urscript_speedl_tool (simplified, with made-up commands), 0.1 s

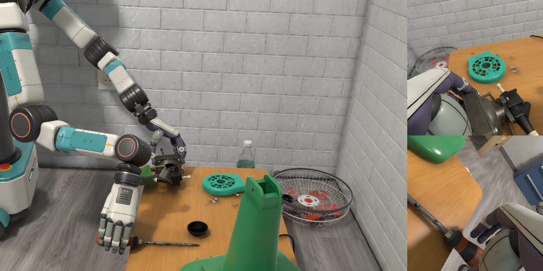R -173 667 834, -19 98 0, 3 0 -100, 44, tips 15 18 122, 21 77 123, 4 77 123, -13 77 120, -28 79 107. L -85 619 1169, 4 88 -47, -97 -7 -22, 72, tips 15 -5 123, 21 -92 122, 4 -92 123, -12 -91 120, -28 -85 106. Camera 951, 2 41 91, 100 -4 0

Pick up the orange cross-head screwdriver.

right: speedl(in_tool([-0.014, -0.016, 0.027, 0.01, 0.38, 0.00]), a=5)
right: rq_move(133)
right: set_thumb([0.000, 0.000, 0.000])
right: set_index([0.000, 0.000, 0.000])
right: set_middle([0.000, 0.000, 0.000])
right: set_ring([0.000, 0.000, 0.000])
right: set_little([0.000, 0.000, 0.000])
left: speedl(in_tool([0.000, 0.000, 0.000, 0.00, 0.00, 0.00]), a=5)
left: rq_move(96)
left: set_thumb([0.000, 0.000, 0.000])
left: set_index([0.000, 0.000, 0.000])
left: set_middle([0.000, 0.000, 0.000])
left: set_ring([0.000, 0.000, 0.000])
left: set_little([0.000, 0.000, 0.000])
